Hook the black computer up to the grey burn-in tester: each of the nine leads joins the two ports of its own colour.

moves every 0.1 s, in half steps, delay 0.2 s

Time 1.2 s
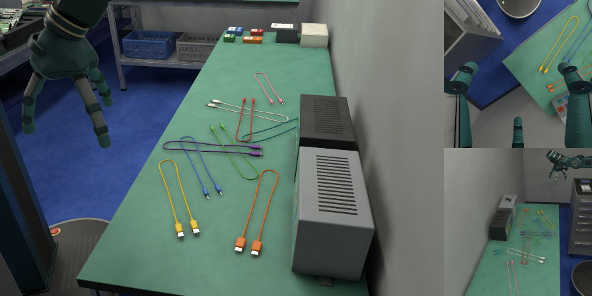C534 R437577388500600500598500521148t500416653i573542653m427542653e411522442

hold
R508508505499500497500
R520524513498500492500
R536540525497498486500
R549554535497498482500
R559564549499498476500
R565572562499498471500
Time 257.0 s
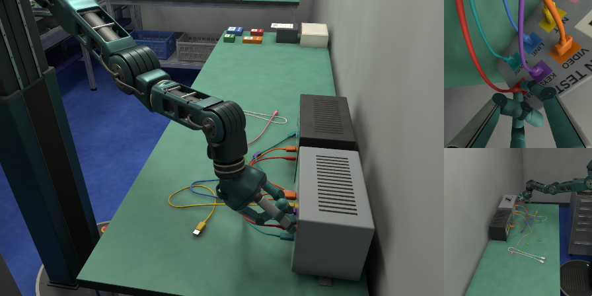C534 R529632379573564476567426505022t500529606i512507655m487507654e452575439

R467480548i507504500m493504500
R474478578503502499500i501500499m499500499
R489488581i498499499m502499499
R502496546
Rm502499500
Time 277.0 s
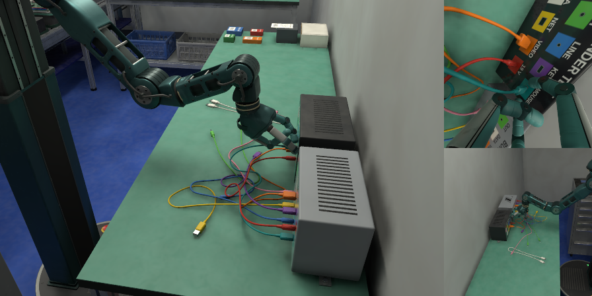C534 R542633449574567491567426492040t500529606i525514652m477513650e452601473

Ri500500499m500500503
Ri504502497
Ri507504497m498501501
Ri504502499m496502500
R499502502500502500500i501501501m494503499
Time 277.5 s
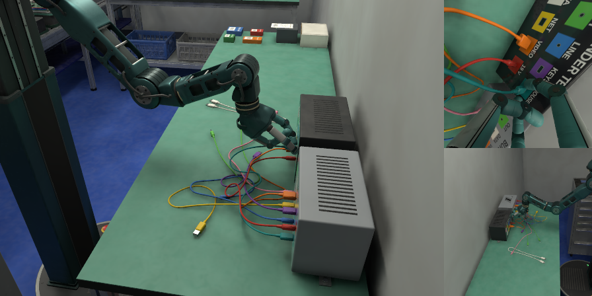C534 R541633449574567491567426492034t500529606i520512652m479512653e451602473

R488502504500504500500i498499501m493504498
R474500507499506497500i498499501
R469500509499508497500m501500500
R474500507499506497500m504498501
R486500503500504500500m505497502
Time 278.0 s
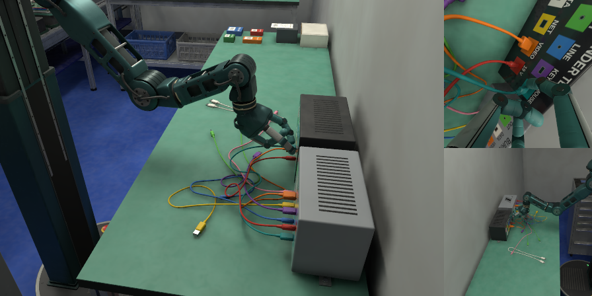C534 R538634450574566488565425490041t500529606i522513652m473516650e447606475

hold
R502502501500500500500
hold
hold
R498498499i489494500m511494500
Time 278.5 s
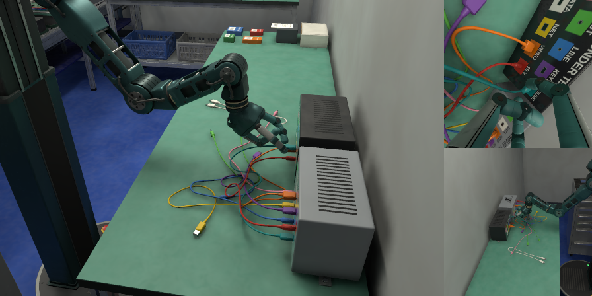C534 R536634451574566487565425489037t500529606i522512652m478513652e446607476

hold
Rm510494500
hold
Ri496498499
Ri495497499
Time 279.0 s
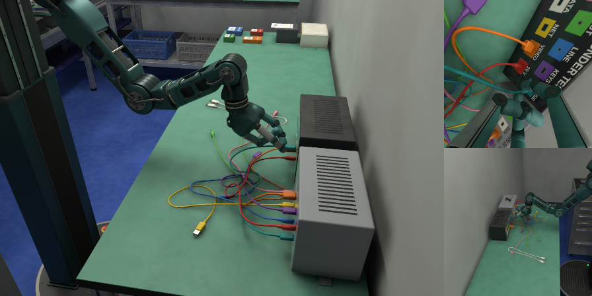C534 R535634451574566487565425489022t500529606i512507653m488507653e446607476

Ri493496498m502499498
Ri493496498m504498498
Ri492496497m505497497
Ri492496495m507496496
Ri493496494m509495495
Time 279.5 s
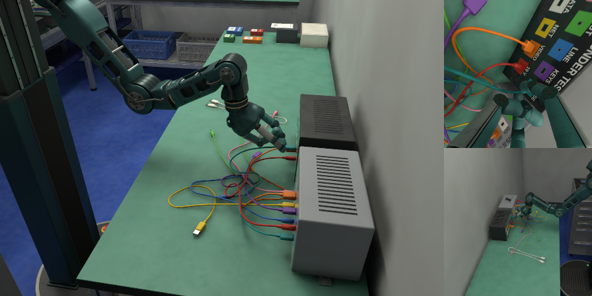C534 R535634451574566487565425489021t500529606i511506654m488507653e446607476

hold
hold
hold
R507500500
R512498500
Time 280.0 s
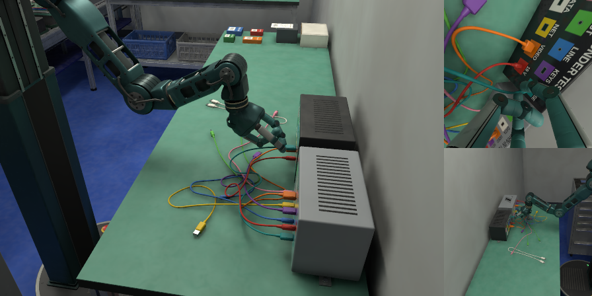C534 R535634451574566487565425489021t500529606i511507652m488507653e446607476

R517496499t500500499i499499500m502499500
R523498498i498499500m503498499
R525500497i496498501m505497499
R525498497t500500501i495497500m505497499
R525500494i493496499m506497499
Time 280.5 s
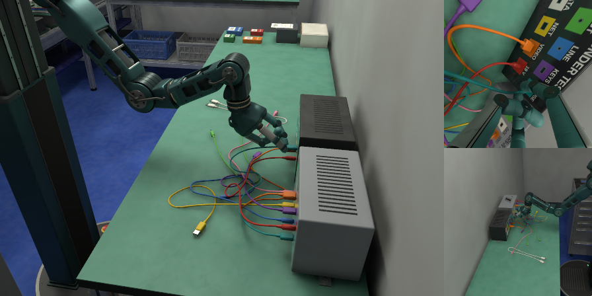C534 R537634451573566487565425488021t500529605i512507653m489507653e448605476

Ri492495498m506496498
hold
R527502495
hold
hold
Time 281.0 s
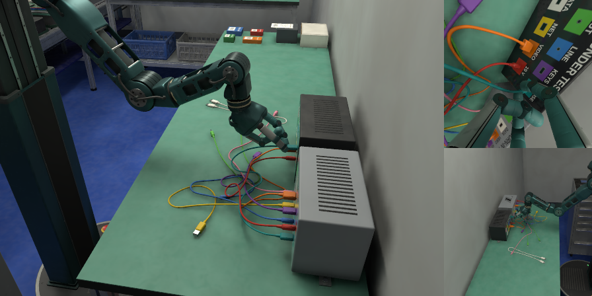C534 R537633451573567487566425488020t500529607i512507654m489506654e448605476

R527502495
R519502496
R514502497
R506502499
R500502500
Ri499500497m501499498
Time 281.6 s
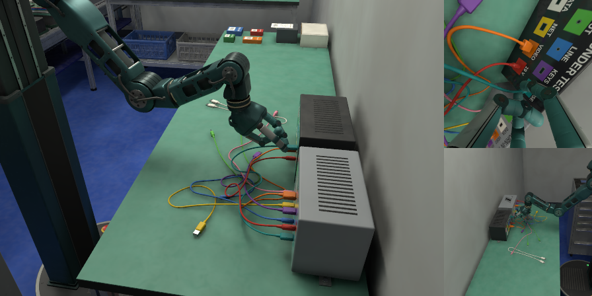C534 R536633451574566487565425489020t500529606i511506655m488507654e447606476

Ri503501497m502499496
Ri505503498
R500500500i502501497m504498495
Ri499500498m505497497
Rt500500499i507504499m492505498
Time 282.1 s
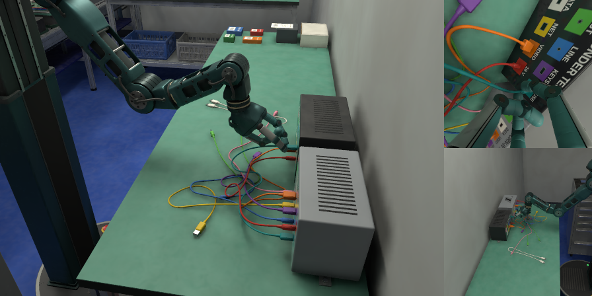C534 R536634451574566486565425489022t500529607i514508651m489506650e447606476

Ri508505500m490506498
Ri507504502m488507501
Rt500500501i501501502m495503503
Rm500500503
Ri498499500
Rm502499501
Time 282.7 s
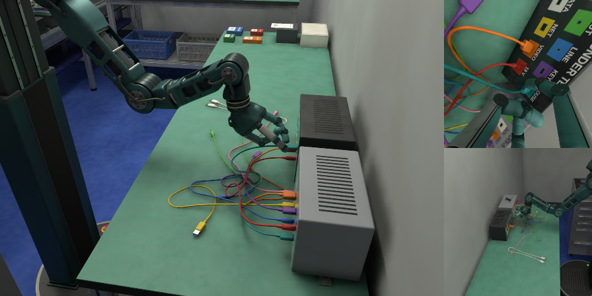C534 R536634451574566487565425489035t500529606i521512653m479512651e447606476

Ri499499500
hold
hold
R483488504499500494500
R467478508497498489500
R456476517493488484500
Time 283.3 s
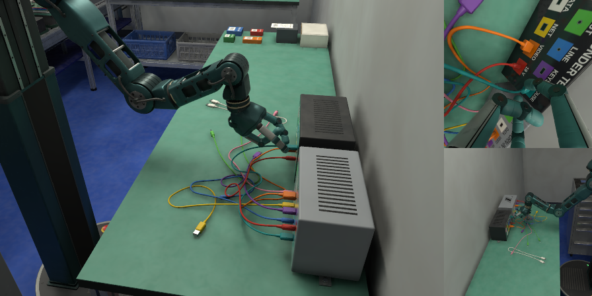C534 R535633451575564486564424489032t500529607i519511653m481511652e445607476

R453476525493476481500
R466486528492456486500
R481496526489438491500
R490502524489432495500
R492506524490430501500
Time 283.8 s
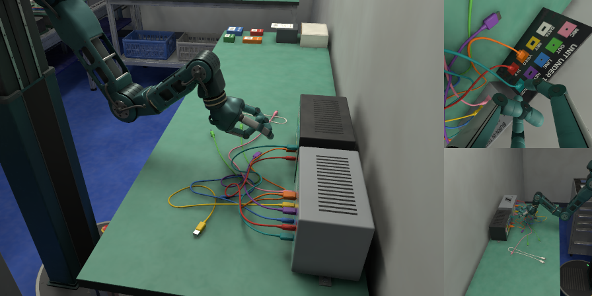C534 R526628457584554504554416509032t500530607i519511653m481511652e435614478

R494510525490430505500
R495518527492430509500
R496534528496432514500
R496548528498436518500
R496560526500454519500
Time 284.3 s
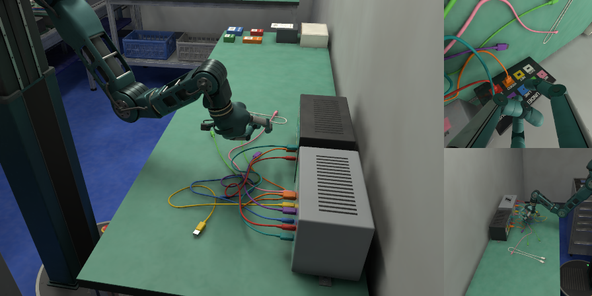C534 R523632466559560554536421549032t500529607i519511653m481511652e441609471

R495564518501476517500
R495554511500490512500
R497538505
R499520502
hold
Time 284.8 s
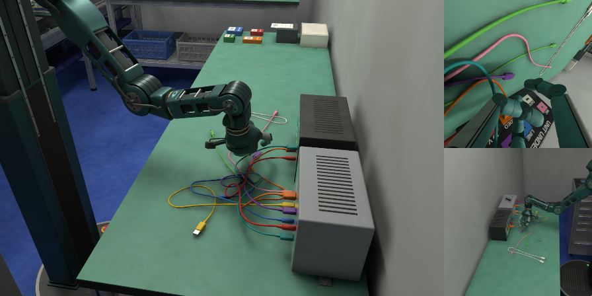C534 R522647471537565566533424557032t500529607i519511653m481511652e446605470

hold
hold
R500514500500504500500
R500530500500508500500
R500534500
R500530500
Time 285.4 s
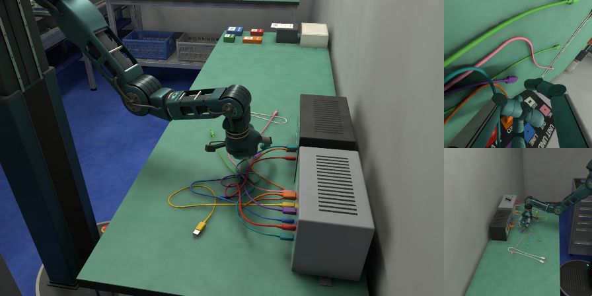C534 R522650471539566565534425556032t500530607i519511653m481511652e445606471

R501522498
R500516500
R500510500
hold
R499504502500502500500
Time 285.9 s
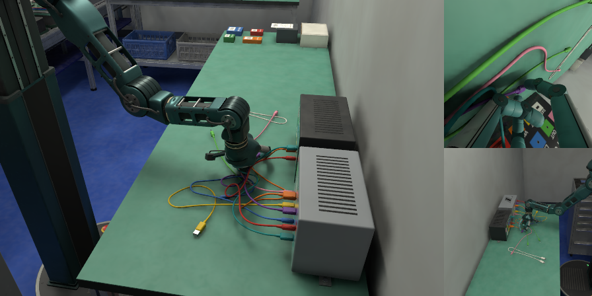C534 R522656471540566564535425556033t500530606i519511653m481511652e445606471

hold
hold
hold
hold
R499506502
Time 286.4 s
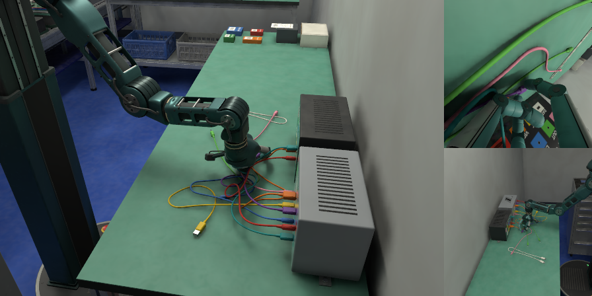C534 R522656471540566563535425556033t500530606i519511653m481511652e445606471

hold
hold
hold
R501504503i500500499
R501502503
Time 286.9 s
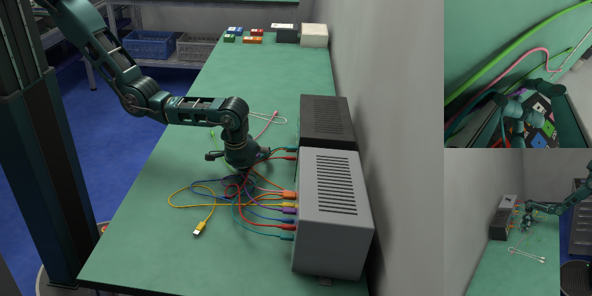C534 R522657471540566563535425556033t500530606i519511653m481511652e445606471

hold
hold
Ri500500501
R499502502
hold
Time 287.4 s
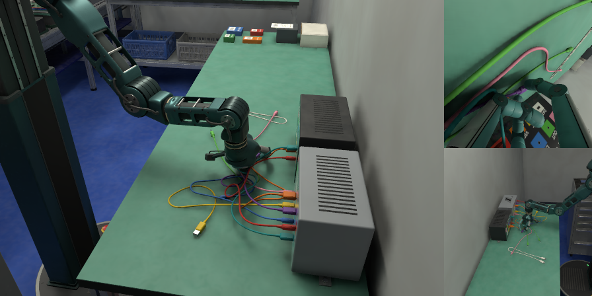C534 R522656471540566563535425556033t500530606i519511652m481511652e445606471

hold
hold
R501500503500490500500
R502500504500482500500
R503502502500486500500
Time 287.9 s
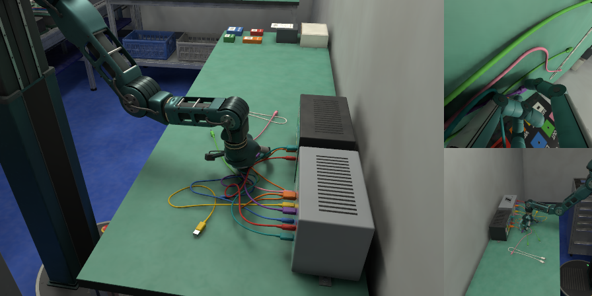C534 R522656471538566565533425557033t500530606i519511653m481511652e445606471

hold
hold
Ri495497500m505497500
hold
hold
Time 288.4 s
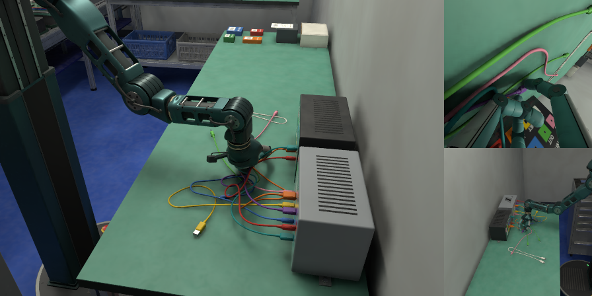C534 R522656471534566567530425559032t500530606i519511653m481511652e447604470

R502502501i492496498m503498500
Ri490494496m504498499
Ri488493495m505497499
Ri488493494m506497498
Ri487493493m507496497
hold
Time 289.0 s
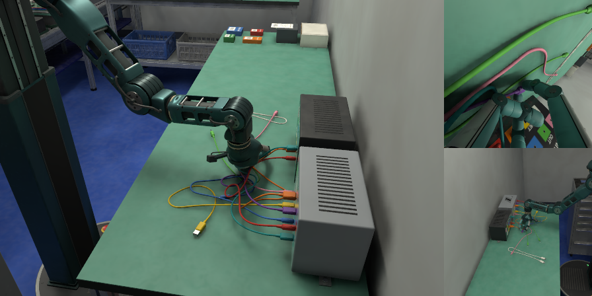C534 R522656471534566567530425559025t500529607i514508653m485508653e447604470

Ri487493492m508496496
Rm508495495
Ri488493492m508495494
R501502498m509495493
R501494498
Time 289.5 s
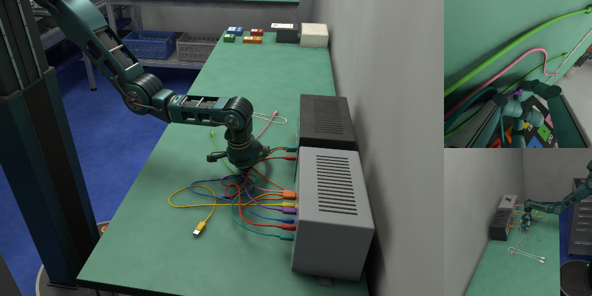C534 R522656472534566567530425559025t500530606i513508652m486508653e447604470

R500484500i489494494m510494495
R497482501
R493484503500504500500
R488490504500520500500
R485496505500538500500
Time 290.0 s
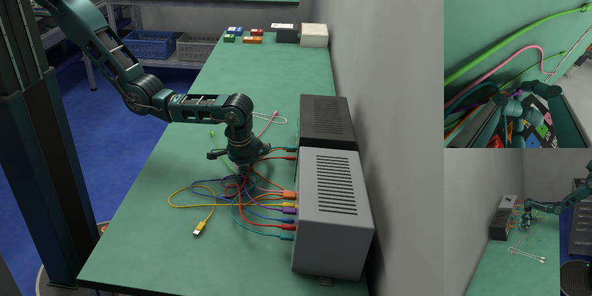C534 R521653472535566567530425559024t500529607i513507651m485509652e446605471

R485500505501546498500
R486500508501546498500
R486500508502546501500
R487500506502546501500
R487502506500546500500
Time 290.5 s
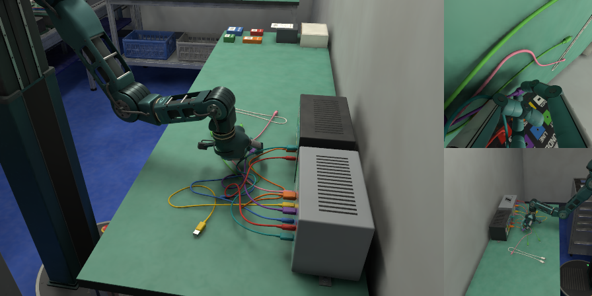C534 R518652473557566549549425544024t500529607i513507651m485509652e433615477

R486502508500544500500
R490500505500526500500
R492502502501508498500
R494516501
R500528500
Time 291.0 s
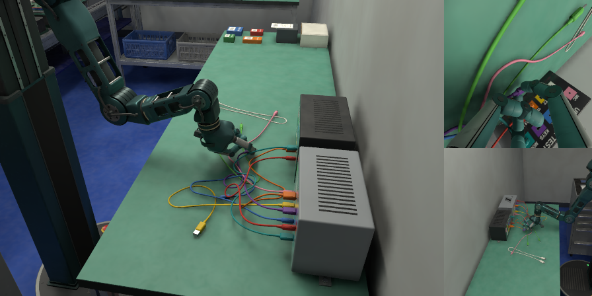C534 R515652473570566527561425525024t500530607i513507651m485509652e425619483

R500524500
R500514500
hold
R497508501
R497504501
